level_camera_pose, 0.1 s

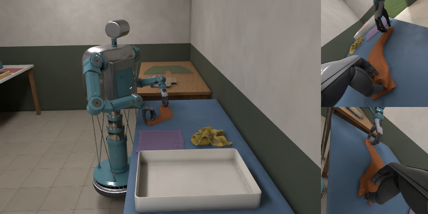R -96 762 1685, 4 100 4, 75 -5 66, 37, tips 15 20 125, 21 72 126, 4 72 126. L 19 763 1984, 2 100 -5, -33 5 94, 31, tips 15 -24 125, 21 -70 126, 3 -70 126. Base. Camera 791, -1 37 93, 100 2 0
R476691671504600504575495566037t500500500i500500500m500500500 L505691746502600495467505594031t500500500i500500500m500500500 B500500500

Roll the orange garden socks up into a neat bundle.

R475691671504600504575495566055t500491499i500510499m500510499 L505691747502600495467505594046t500508500i500493499m501493499
